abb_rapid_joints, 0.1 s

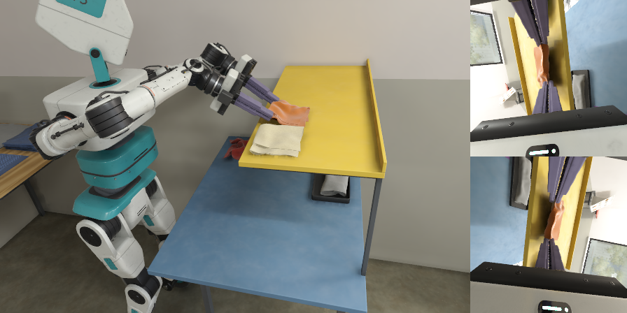R joints 113 11 -92 94 58 -71 -8, 598 73 411, 80 22 -55, 56 6 83, 2. L joints 100 50 -76 118 55 -81 -20, 585 186 411, 83 -5 -55, -56 -6 -83, 3. Torso joints 381. Base. Camera 887 -815 841, -36 77 -52, 92 37 -9
T_ROB_R: MoveAbsJ [112.7,10.8,-92.2,93.9,58.4,-71.5,-8.3], vmax, fine, tool0;
T_ROB_R: g_MoveTo 2.5;
T_ROB_L: MoveAbsJ [99.8,49.7,-75.7,118.1,55.0,-81.5,-20.1], vmax, fine, tool0;
T_ROB_L: g_MoveTo 2.8;
Set_torso [380.9];
Set_base [0.0,0.0,0.0];

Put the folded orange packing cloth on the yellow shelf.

T_ROB_R: MoveAbsJ [112.7,10.9,-92.3,94.7,58.1,-71.9,-7.7], vmax, fine, tool0;
T_ROB_R: g_MoveTo 0.0;
T_ROB_L: MoveAbsJ [99.7,49.8,-75.7,118.6,54.9,-81.7,-19.7], vmax, fine, tool0;
T_ROB_L: g_MoveTo 5.5;
Set_base [0.1,0.0,0.0];
